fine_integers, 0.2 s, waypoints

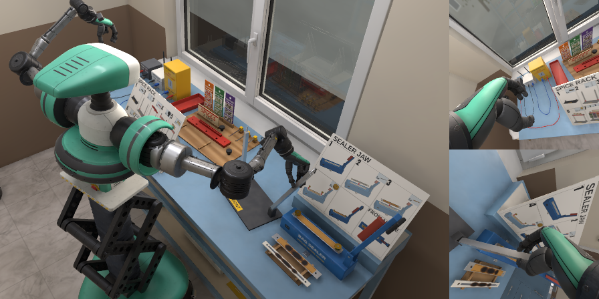R 410 -589 219, -48 -44 -75, 85 -46 -27, 10, tips 15 33 124, 25 57 126, 6 59 125, -10 43 56, -22 42 51. L 438 449 463, -1 1 -100, -100 0 1, 44, tips 15 -17 125, 24 -76 125, 6 -76 125, -10 -40 66, -21 -39 59. Base. Camera -627 -939 1317, 62 42 -66, 59 -81 4
41033,-58874,21900,23710,15742,-10511,1044,1536,3252,12426,2548,5675,12557,615,5918,12532,-1044,4301,5593,-2201,4216,5060,43846,44881,46317,-22213,22215,139,4371,1510,-1742,12463,2383,-7615,12523,607,-7610,12477,-962,-4005,6569,-2118,-3915,5929,0,0,0

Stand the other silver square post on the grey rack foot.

40839,-58223,21985,23509,15399,-10531,0,1833,5821,11429,2109,4146,11886,556,5056,12159,-977,4248,5569,-2162,4215,5049,43827,44886,46330,-22213,22215,134,4366,1527,-1762,12386,2379,-7649,12517,604,-7630,12482,-964,-4010,6547,-2101,-3932,5953,9,3,2
